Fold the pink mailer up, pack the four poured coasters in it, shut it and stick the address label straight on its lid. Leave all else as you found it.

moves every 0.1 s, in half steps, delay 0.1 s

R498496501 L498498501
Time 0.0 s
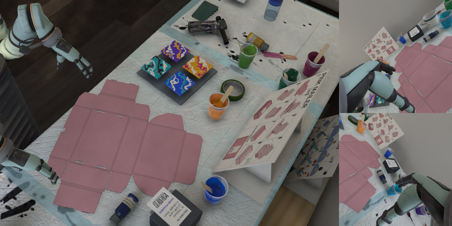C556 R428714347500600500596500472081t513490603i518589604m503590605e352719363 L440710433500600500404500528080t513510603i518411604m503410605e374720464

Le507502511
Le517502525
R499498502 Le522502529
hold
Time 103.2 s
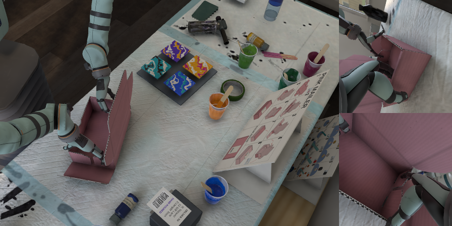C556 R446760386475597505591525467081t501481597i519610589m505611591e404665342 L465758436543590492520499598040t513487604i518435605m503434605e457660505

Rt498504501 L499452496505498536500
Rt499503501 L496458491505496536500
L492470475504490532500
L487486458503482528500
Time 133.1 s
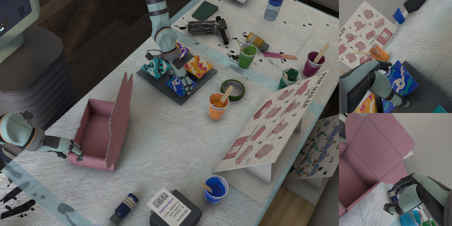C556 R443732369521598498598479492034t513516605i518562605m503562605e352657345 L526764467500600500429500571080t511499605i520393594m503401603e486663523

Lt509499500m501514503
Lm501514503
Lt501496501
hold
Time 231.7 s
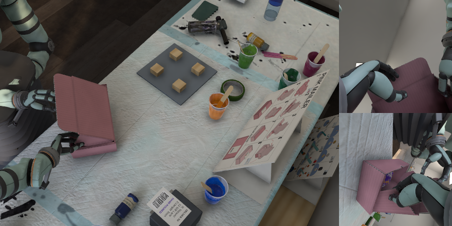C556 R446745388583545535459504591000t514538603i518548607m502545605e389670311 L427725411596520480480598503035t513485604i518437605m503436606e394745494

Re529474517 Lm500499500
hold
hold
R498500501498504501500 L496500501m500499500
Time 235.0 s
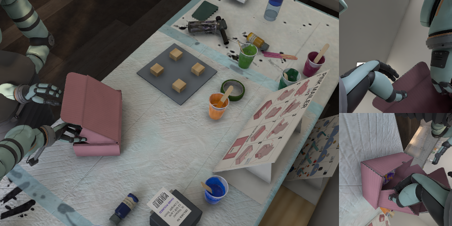C556 R448745392588547493496522598000t515538603i519548607m503546606e405666322 L426728418596520480480598503035t513485604i518437605m504436606e392745502

L502474477500478500500
L510476475500478500500
Rt505532477i496477489 L520482482500484500500
L523492492498492501500e511496479
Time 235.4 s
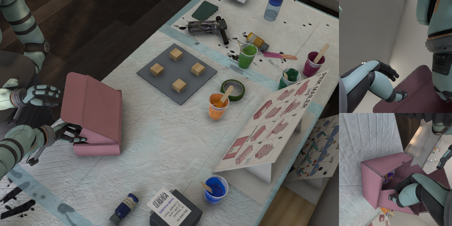C556 R448745392588547493496522598000t515538603i519548607m503546606e405666322 L427724415598520492480598501035t513485604i518437605m504436606e389746492

R501498502498502501500 L520498499
Rt505533476m500495498 L521502501
L519502501
L511500501
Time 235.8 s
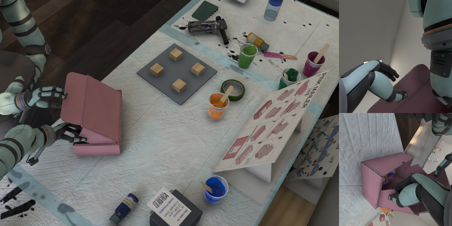C556 R448745392588547493496522597000t515538603i519548607m503546606e405666322 L432723413598521496479598499035t513485604i518437605m504436606e391745490

hold
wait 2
Lt500495500i500505500m500506500
hold
Li500505500
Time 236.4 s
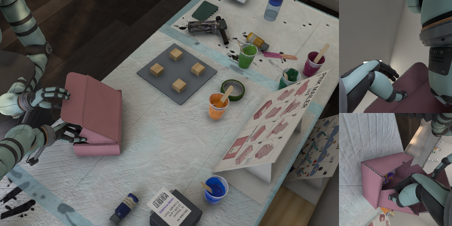C556 R448745392588547493496522598000t515538603i519548607m502546606e405666322 L434724413598521496479598499034t513484604i518437605m504437606e392745490

Lt500496500i500505500m500506500
Lt500496500i500505500m500506500
Lt500496500i500505500m500506500
Lt500496500i500505500m500506500
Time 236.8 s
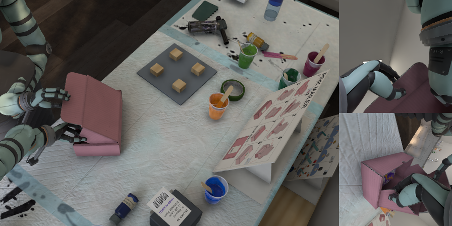C556 R448745392588547493496522598000t515538603i519548607m502546606e405666322 L434724413598521496479598499021t513479605i517444605m504445606e392745490

Lt500496500i500505500m500506500
Lt500496500i500505500m500506500
Lt500495500i500505500m500506500
Lt499495500i500505500m500506500
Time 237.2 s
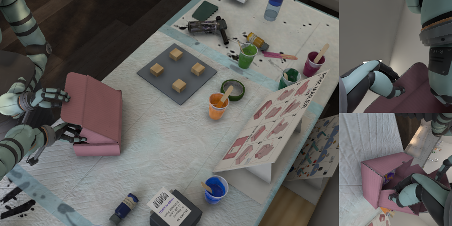C556 R448745392588547493496522598000t515538603i519548607m502546606e405666322 L434724413598521496479598499010t513474605i517450605m504452606e392745490

Lt499495500i500506500
Lt500495500i500506500m500503499
Lt500497500
Lt501487495i499508496m500506497
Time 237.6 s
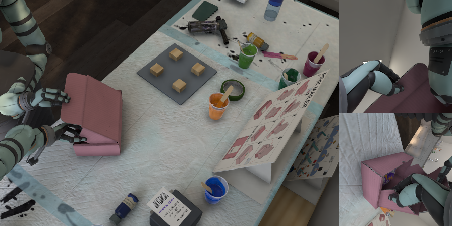C556 R448745392588547493496522598000t515538603i519548607m502546606e405666322 L434724413598521496479598499001t513470605i518456606m504457606e392745490

Lt503475487i499516491m501510494
Rt504533475i496477490m501496499 Lt505466480i498521487m501513492
Lt505468481i499520488
L497496503m499513492
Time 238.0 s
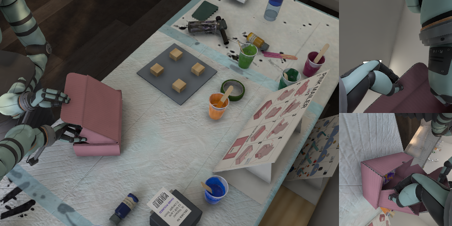C556 R448745392588547493496522598000t515538603i519548607m502546606e405666322 L434724413598521496479598499000t513467604i517458605m506458605e392745490

Rm501494498
hold
L497496503500500500500
Rt504532476m500493497
L499496504500504500500
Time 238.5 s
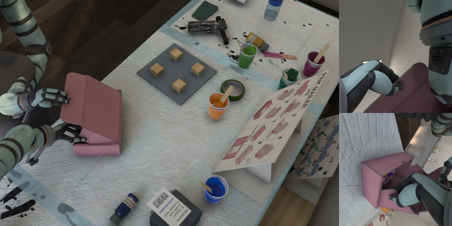C556 R448745392588547493496522598000t515539602i520549607m503547606e405666322 L434724413598521496479598500000t513467604i517458605m503458605e392745490

R500498500 L503496505500508500500
R499498498 L508496506500512500500
R499500498 L510498506500512500500
R499500498 L510498506500512500500
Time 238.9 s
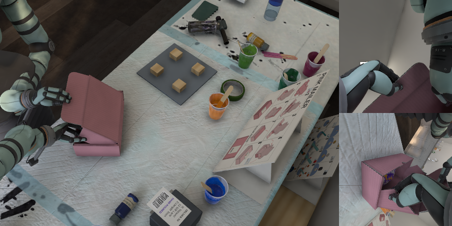C556 R448745392588547493496522598000t515539602i520549607m502547606e405665322 L435724414597521489479598502000t513467604i517458605m503458605e394745493

R499500496t505533475m501494497 L510498506500514500500
L512498507498514501500
L512498507498512499500
R498498499 L510498506499510498500
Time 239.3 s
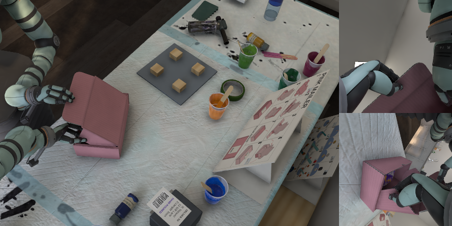C556 R448745391588547493496522598000t515539602i520549607m503547606e404665321 L437724414595521479479598503000t513467604i517458605m503458605e399743498

hold
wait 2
Rt501518490i498487496m500497499
Rt500499500i500499500m500499500
Ri500501500m500501500
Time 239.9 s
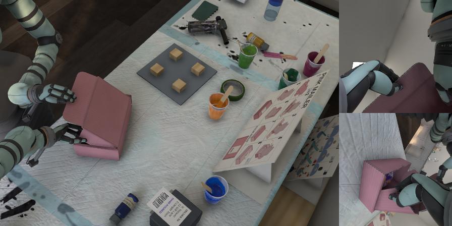C556 R448745391588547493496522598000t515539602i520550608m503547606e404665321 L438724415595521476480598504000t513467604i517458605m503458605e401742500

R498500501t500499500i500501500m500502500
Rt500499500i500502500m500502500 Lt504469482
Rt500498500i500504500m500503500
Rt499489501i499507498m500507500
Rt498482501i500514496m501512499
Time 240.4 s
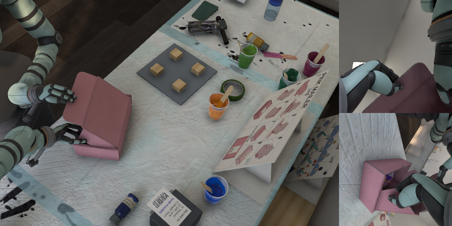C556 R448745391588547492497522597002t515536603i519552608m502549606e404665321 L438724415595521476480598504000t513467604i517458605m503458605e401742500

Rt498478501i499516495m501514499
Rt499478501i499517498m501515499
Rt499479501i499515501m500518500
Rt500480500i499515501m500520500
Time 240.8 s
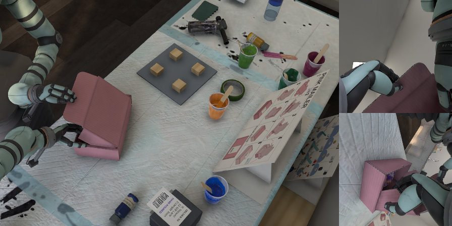C556 R448745391588547492497522597037t513516604i518567604m503564605e404665321 L438724415595521476480598504000t513467604i517458605m503458605e401742500

Rt500481499i500513501m500520500
Ri500509500m500513500
Rt500493499i500506499
hold
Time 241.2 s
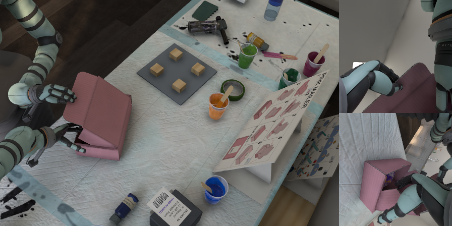C556 R448745391588547492497522597081t513493604i518585605m503586606e404665321 L438724415595521476480598504000t513467604i517458605m503458605e401742500

hold
hold
hold
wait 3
R490494503
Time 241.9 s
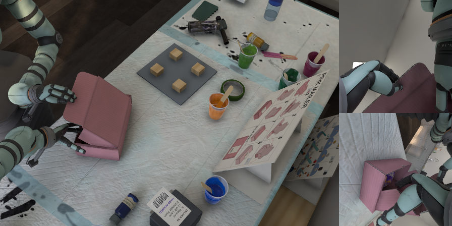C556 R448745391588547492497522597081t513491604i518584606m503588606e404665321 L438724415595521476480598504000t513467604i517458605m503458605e401742500

R475492500
R462492497
R453492494
R454494473 Lt503469482m502514492
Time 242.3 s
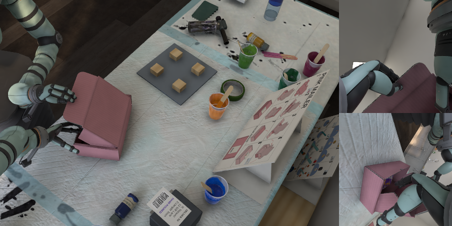C556 R442744390588547492497522597081t513491604i518584606m503588606e402665320 L438724415595521476480598504000t513467604i517458605m503458605e401742500

R463494437
R483488411
R506480403
R536468423508504498500 L499498502499498496500
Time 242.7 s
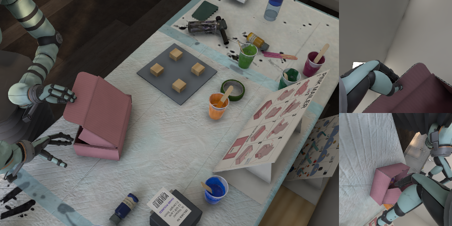C556 R437742375588547492497522597081t513491604i518584606m503588606e387662311 L438724415595521476480598504000t512467604i517458605m503458605e401742500

R564456461520510497500 L499502502497496490500
R578450490528512497500 L501504502495496483500
R580450504532510496500 L502504501496498478500
R574454508534504497500 L502502501496498478500
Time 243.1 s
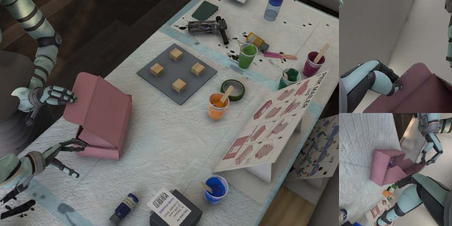C556 R451733367588547494503506600081t513491604i518584606m503588606e377658308 L438724415597511478490599502000t512467604i517458605m503458605e401743500

R565462512535498499500 L502500501496500478500e515494494
R557472514535494501500 L502500501496500478500
R551478520534488506500 L502502501497500480500
R542486528531484508500 L502500501498500486500
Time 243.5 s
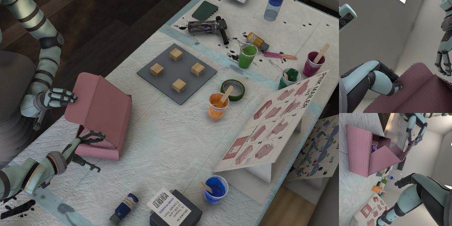C556 R465727370587548509501480598081t513491604i518584606m503588606e382661309 L439725414598494479506600499000t512467604i517457605m503457606e403742498

R537492532528482511500
R532496535524480514500
R527502539521478517500
R523508542518476520500
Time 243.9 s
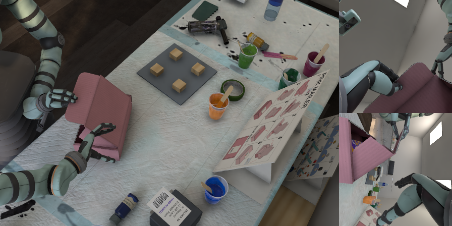C556 R473726378579552531490460591081t513491604i518584606m503588606e394662314 L439725414597490479510599499000t512466603i517457605m503457606e404741498

R519510543516476523500
R516512545512478524500
R515516550508478525500
R514518552505478526500
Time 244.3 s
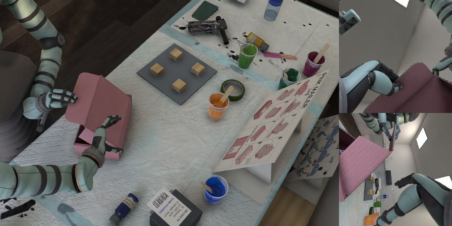C556 R477729388562560551482448584081t513491604i518584606m503588606e407663324 L439725414597490479510599499000t512466603i517457605m503457606e404741498

R510520553503478526500
R508522554501480527500
R508524556497482530500
R507524558493482529500
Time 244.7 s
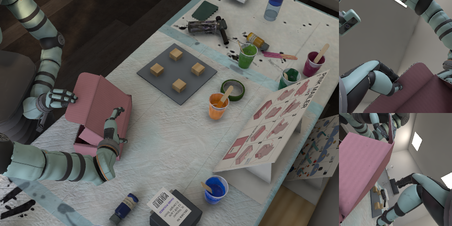C556 R479735399538570560480443579081t513491604i518584606m503588606e418666336 L439725414597490479510599499000t512466603i517457605m503457606e404741498

R505526559491482529500 Lt504470483m502515491
R505526559491484529500e529540565
R505528559489486528500e523550566
R503522543491490521500e516540556
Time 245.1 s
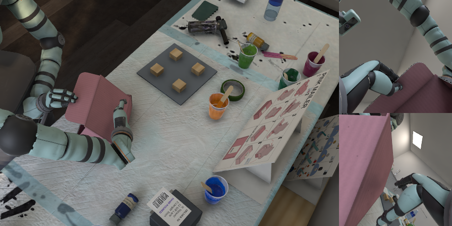C556 R479742412513580559482443581081t513491604i518584606m503588606e426672352 L439725414597490479510599499000t512467604i517457605m503458606e404741498

R499506521496496509500e508520529
R497500505499500502500e502508508
R498496501e501504502
hold
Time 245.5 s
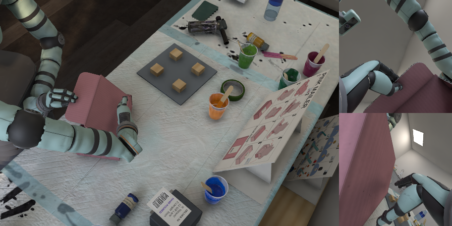C556 R479745416505582557484445582081t513491604i518584606m503588606e428677359 L439725415597490479510599499000t512467604i517457605m503458606e404741498

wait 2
Lm502516490
hold
R498494499
hold
R496496501
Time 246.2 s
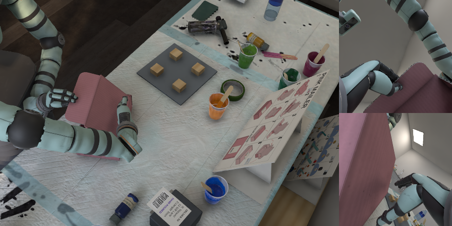C556 R480744416505582557484445582081t513491604i518584606m503588606e428677359 L439725415597490479510599499000t512467604i517457605m504458606e404741498

hold
R496500501
R492508502498498501500
R486518504
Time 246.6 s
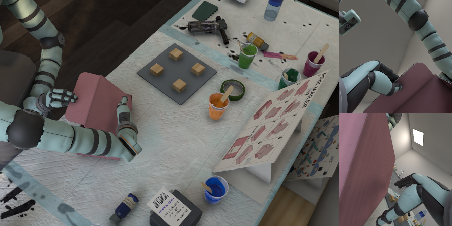C556 R479745416505582556484445582081t513491604i518584606m503588606e428677358 L439725415597490479510599499000t512467604i517457605m504458606e404741498

R486518504
R488514503 L498498501
R490506503 L496508501
R492500502 L497518503500502500500
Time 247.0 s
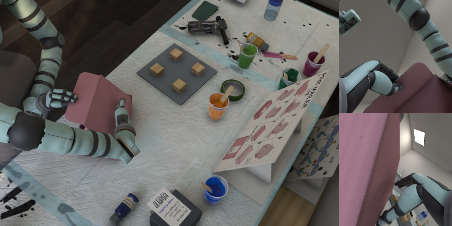C556 R477749416504583556483445582081t513491604i518584606m503588606e428679359 L439725415597490479510599499000t512467604i517457605m504458606e404741498

L499520502
R496496501 L501520502
L501520502499500504500
L502518501500500508500
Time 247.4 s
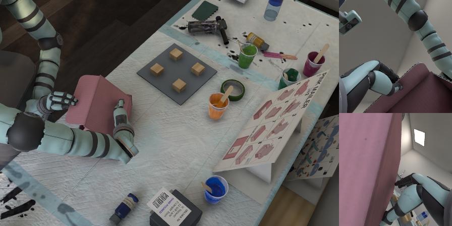C556 R476749416504583556483446582081t511490603i518584606m503588606e428679358 L439729415597490478510599499000t512467604i517458605m504458605e402742498

Rt503501501 L504516501501500510500
R496498501 L504512499503500510500t504468482i499518490m501515490
Rt504502501 L504508499
Rt505503501
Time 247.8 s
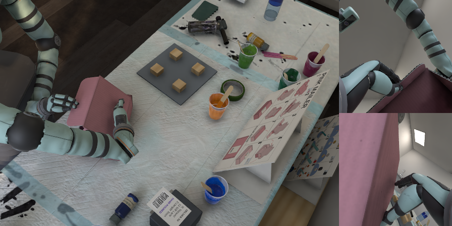C556 R476749416505583556483446582081t510489603i518584606m503588606e428679358 L439733415597495478505600500000t512468604i517459604m504458605e400743498

R498498501500500500500t506503502
Rt507503501
L506500500499500504500t504470484i499515492m501514492
L508502500500500506500t502474487i499512494m501513493
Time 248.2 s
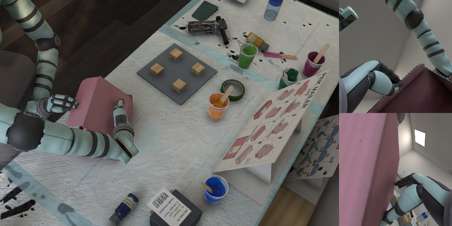C556 R476749416505583556482446582081t510489603i518584606m503588606e428679358 L439733415597495478505600500000t512468604i517459604m504457605e400743498

Rt507504502 L511504501501502510500t502478490i500510495m501512494
Rt508504502 L513506501501502512500t501480491i499508496m501511494
Rt509504502 L515508500501500512500t501481492i497507497m501511495
Rt509504502 L514506498502500514500t500482493i496506498
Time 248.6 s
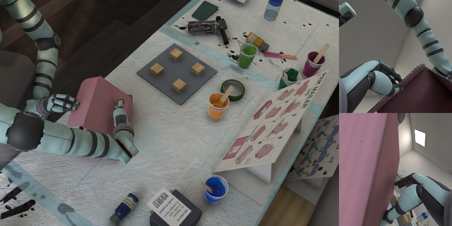C556 R476749416505583556482446582081t510490603i518585606m503588606e428679358 L439733415597499478501600500000t513470604i521459604m502456605e399743498

L512504499504500514500t501483494i497505498
Rt511505502 L510504499503500510500t502483494
Lt502483494i499505498
Rt512505502 Li500504499
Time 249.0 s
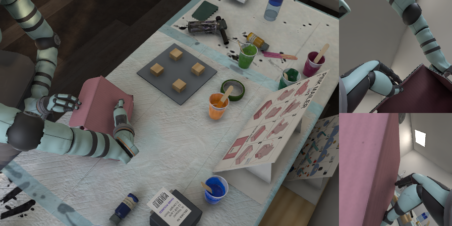C556 R476749416505583556482446582081t510490603i518585606m503588606e428679359 L440734415597505478495600502002t511471605i517458604m501455606e399743499

Lt502483494i500503499
Rt513505502 Lt501487496i500503499m503511495
L515500500500502506500t500496499i500501500m501503499
R495498503499504502500t514506502 L517498502500504508500t500501500i500499500m500499500e517494508
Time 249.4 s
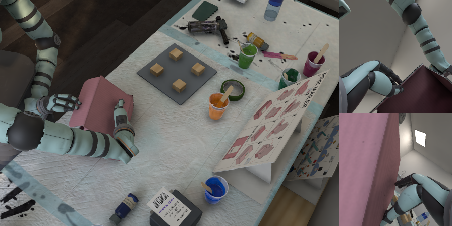C556 R477749416505583556481446582081t510490603i518585606m503588606e428679359 L440734415598505478495600502002t511471605i517458605m501455606e399743499

Ri500503499 L513502503501502510500m500499500
R493500504498500501500 L505504503500500508500t500500499i500498499m500499499
Rt511505501i501503499 L501506502500500508500t500500499i500498499m500499499
R493498504498500501500 L499510502501502512500t501502499i500492500m500495499
